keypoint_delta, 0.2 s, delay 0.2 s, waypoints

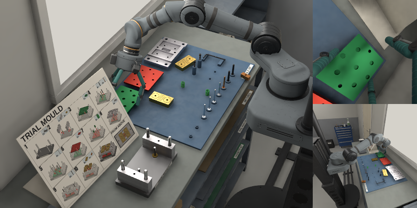R -153 1290 1439, -24 86 -44, -41 -50 -76, 127. Base. Camera 1331, 0 67 74, 100 1 0

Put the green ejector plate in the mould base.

R500471499496496495504508509 B500500500
